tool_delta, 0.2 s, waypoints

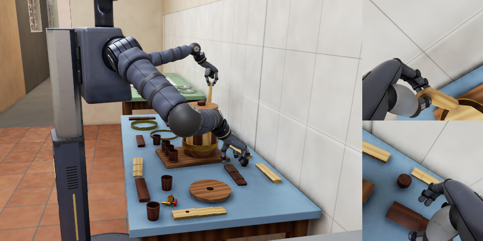R 216 502 1202, -3 99 15, 98 0 20, 54, tips 15 12 124, 24 81 125, 7 81 125, -10 40 66, -22 39 60. L 179 304 1882, -2 100 -3, -97 -3 -22, 5, tips 15 -37 124, 24 -56 125, 6 -56 126, -10 -43 56, -22 -41 51. Base. Camera 559, 0 27 96, 100 -2 0

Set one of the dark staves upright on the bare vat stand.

R500500499500500500499i500500500m500500500r500500500l500500500 L500500503500500500495t502479491i497512495m499511495r500500500l501501501 B500500499
